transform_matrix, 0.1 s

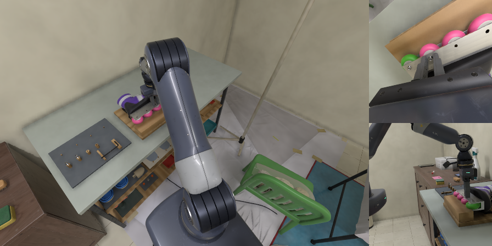R 610 -90 99, 1 -1 -100, -4 100 -1, 15. Base. Camera -5 142 720, 52 -36 -78, -55 -83 1
matrix: -0.999 -0.043 0.006 0.610 -0.043 0.999 -0.006 -0.090 -0.006 -0.006 -1.000 0.099; gripper: 0.015
base: 0.000 0.000 0.000

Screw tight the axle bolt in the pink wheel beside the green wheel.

matrix: -0.988 -0.155 0.008 0.610 -0.155 0.988 -0.006 -0.090 -0.007 -0.007 -1.000 0.099
